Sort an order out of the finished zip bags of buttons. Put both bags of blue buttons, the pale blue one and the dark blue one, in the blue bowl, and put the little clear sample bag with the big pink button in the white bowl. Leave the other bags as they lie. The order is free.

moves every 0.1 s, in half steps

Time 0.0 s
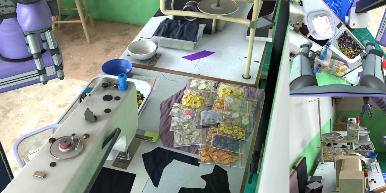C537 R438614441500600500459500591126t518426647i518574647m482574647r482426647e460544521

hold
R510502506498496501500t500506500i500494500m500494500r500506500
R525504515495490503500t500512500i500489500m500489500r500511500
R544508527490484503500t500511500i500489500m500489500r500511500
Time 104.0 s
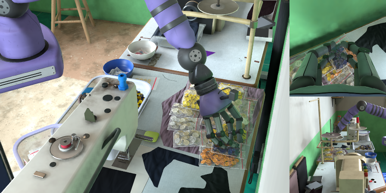C537 R551682440540579453429494429010t518489647i518515647m482515647r482484647e479575507

Rt500506500i500495500m500494500r500506500
Rt500506500i500495500m500494500r500506500
Rt500506500i500494500m500493499r500507499
Rt500506500i500494500m500493499r500507499
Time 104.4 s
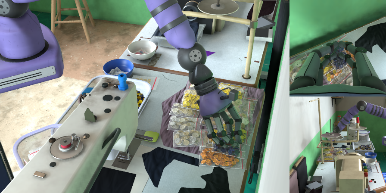C537 R551682440540579453429494429000t518495647i518509647m482510647r482489647e479575507

Rt500505500i500494500m500493499r500507499
Ri500493499m500493499r500507499
Ri500491498m500493499r500507499
Rt500504498r500507499
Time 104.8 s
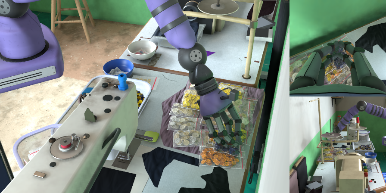C537 R551682440540579453429494429000t518496649i518508649m482505648r482494648e479575507

R498498501t500507497i500491496m500494497r500506497
Rt500509495i500488494m500491495r500509495
R502500503r500509495
Rt500509496m500491496
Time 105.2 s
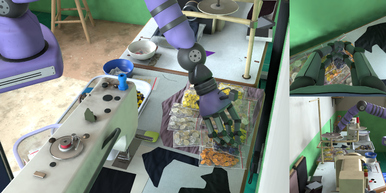C537 R551682440540579453430494429000t518497648i518508648m482505647r482494647e479575507

Ri500488495
hold
hold
hold
hold
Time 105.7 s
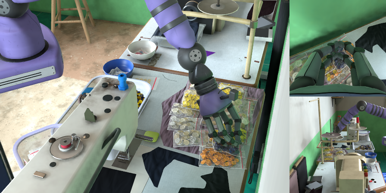C537 R551682441540579453430494429000t518497648i518508648m482505647r482494647e479575507

hold
hold
hold
hold
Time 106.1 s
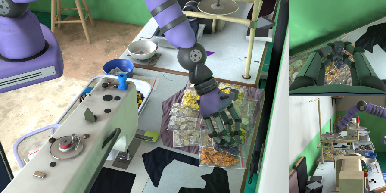C537 R551682441540579453430494429000t518497648i518508648m482505647r482494647e479575507

hold
hold
R496498498
hold
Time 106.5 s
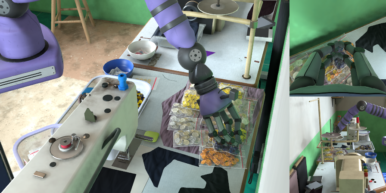C537 R551682441540579453430494429000t518497648i518508648m482505647r482494647e479575507

R499500498
R501500497
hold
R499500498
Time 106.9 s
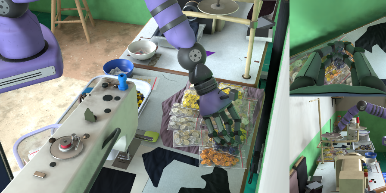C537 R551682441540579453429494429000t518497648i518508648m482505647r482494647e479575507

hold
hold
hold
hold
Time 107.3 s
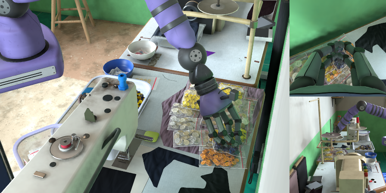C537 R551682440540579453429494429000t518497648i518508648m482505647r482494647e479575507

hold
R501500502
R503500505
hold
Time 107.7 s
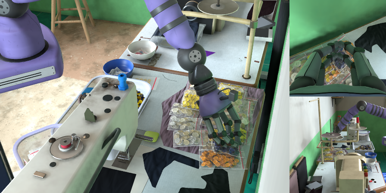C537 R551682440540579453430494429000t518497648i518508648m482505647r482494647e479575507

hold
hold
hold
R500500500
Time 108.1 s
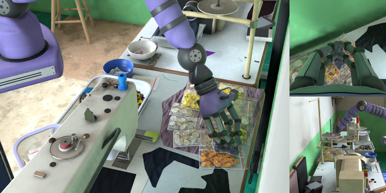C537 R551682441540579453430494429000t518497648i518508648m482505647r482494647e479575507

hold
hold
R499498498
hold
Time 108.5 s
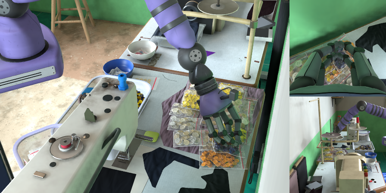C537 R551682441540579453430494429000t518497648i518508648m482505647r482494647e479575507

hold
hold
hold
hold
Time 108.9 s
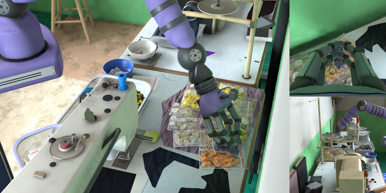C537 R551682441540579453430494429000t518497648i518508648m482505647r482494647e479575507

R499500498
hold
R499500498
hold
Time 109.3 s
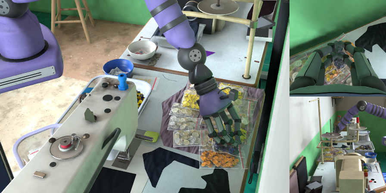C537 R551682440540579453429494429000t518497648i518508648m482505647r482494647e479575507

hold
hold
hold
hold
